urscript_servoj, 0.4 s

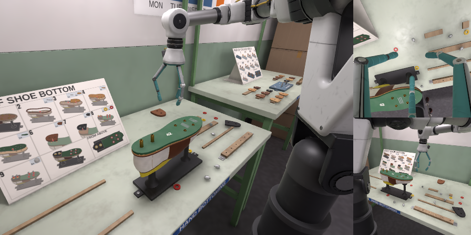R joints 65 88 -75 116 -95 80 19, 363 -394 203, 1 1 -100, -99 -16 -1, 80, tips 0 -48 199, 39 23 199, -39 23 199. Torso joints 457. Base. Camera 257 318 482, 10 -89 -45, -99 -14 5
servoj([1.1298, 1.5367, -1.3055, 2.0206, -1.6652, 1.4017, 0.3256])
rq_move(138)
set_thumb([0.000, -0.048, 0.199])
set_index([0.039, 0.023, 0.199])
set_middle([-0.039, 0.023, 0.199])
set_torso([0.457])
set_base([0.000, 0.000, 0.0000])

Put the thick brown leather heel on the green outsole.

servoj([1.0793, 1.5257, -1.3076, 1.6894, -1.6257, 1.3302, -0.5438])
rq_move(136)
set_thumb([0.000, -0.047, 0.199])
set_index([0.042, 0.024, 0.200])
set_middle([-0.041, 0.024, 0.200])
set_base([0.000, 0.000, -0.0001])
